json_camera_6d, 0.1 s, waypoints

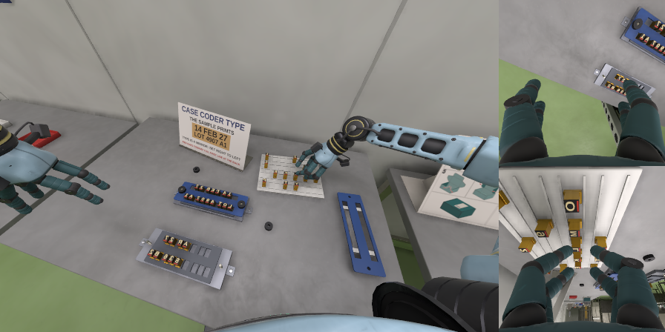R 197 16 613, -49 54 69, -14 73 -67, 24, tips 19 -20 131, 19 20 131, -19 20 131, -19 -20 131. L -390 65 352, 0 67 74, 99 -12 11, 112, tips 19 66 131, 19 -66 131, -19 -66 131, -19 66 131. Base. Camera 540, 0 -67 -74
{"right": {"position": [0.197, 0.016, 0.613], "rotation": [0.862, 0.424, 0.280, -0.142, 0.730, -0.668], "gripper": 0.024, "thumb": [0.019, -0.020, 0.131], "index": [0.019, 0.020, 0.131], "middle": [-0.019, 0.020, 0.131], "ring": [-0.019, -0.020, 0.131]}, "left": {"position": [-0.390, 0.065, 0.352], "rotation": [-0.166, -0.729, 0.664, 0.986, -0.123, 0.112], "gripper": 0.112, "thumb": [0.019, 0.066, 0.131], "index": [0.019, -0.066, 0.131], "middle": [-0.019, -0.066, 0.131], "ring": [-0.019, 0.066, 0.131]}, "base": [0.000, 0.000, 0.000]}

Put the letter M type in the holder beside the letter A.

{"right": {"position": [0.210, 0.016, 0.626], "rotation": [0.865, 0.419, 0.276, -0.143, 0.733, -0.665], "gripper": 0.023, "thumb": [0.019, -0.019, 0.131], "index": [0.019, 0.020, 0.131], "middle": [-0.019, 0.020, 0.131], "ring": [-0.019, -0.020, 0.131]}, "left": {"position": [-0.391, 0.065, 0.352], "rotation": [-0.166, -0.730, 0.663, 0.986, -0.122, 0.113], "gripper": 0.112, "thumb": [0.019, 0.066, 0.131], "index": [0.019, -0.066, 0.131], "middle": [-0.019, -0.066, 0.131], "ring": [-0.019, 0.066, 0.131]}, "base": [0.000, -0.001, 0.001]}
